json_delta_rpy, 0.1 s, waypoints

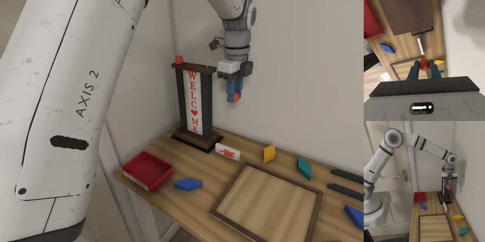R 671 12 236, 1 0 -100, 97 -26 1, 26. Base. Camera 113 -180 526, 68 49 -54, 54 -84 -8

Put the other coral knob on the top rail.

{"arm": {"position": {"x": -10.8, "y": 16.9, "z": 70.0}, "rotation": {"roll": 0.1, "pitch": 0.4, "yaw": 34.3}, "grip": 0.00}, "base": {"forward": -0.2, "left": 0.0, "turn_left": 0.0}}
